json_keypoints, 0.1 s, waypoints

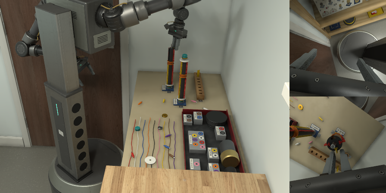R 480 -330 1046, -14 1 -99, 11 99 0, 14. L 134 105 807, 30 -34 -89, -95 -18 -25, 110. Base. Camera -969 -1387 1814, 63 57 -53, 67 -74 1
{"right": {"points": [497.1, -331.8, 1164.3, 478.7, -347.0, 1045.6, 482.3, -313.6, 1045.4]}, "left": {"points": [97.9, 146.7, 914.2, 72.2, 93.7, 791.1, 195.8, 117.2, 823.8]}, "base": [0.0, 0.0, 0.000]}

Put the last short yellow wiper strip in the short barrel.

{"right": {"points": [511.3, -333.1, 1184.3, 492.6, -350.7, 1065.4, 496.7, -311.3, 1065.6]}, "left": {"points": [98.1, 146.4, 914.2, 72.5, 93.3, 791.1, 196.1, 116.8, 823.9]}}
